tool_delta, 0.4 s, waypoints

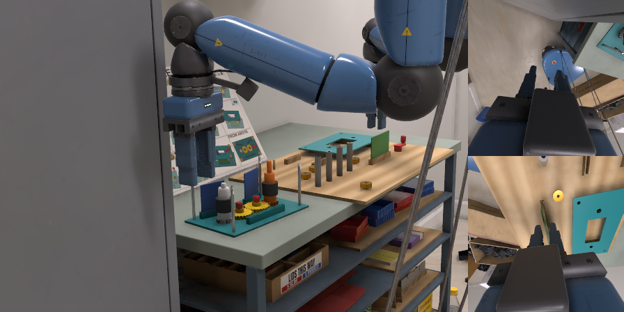R 343 344 1656, -1 100 0, -80 0 60, 17. L -66 277 1004, 0 100 0, 52 0 86, 39. Base. Camera 451, -1 24 97, 100 4 0

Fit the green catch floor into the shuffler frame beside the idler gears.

R484496506500499500500 L501499500500500500500 B500500500
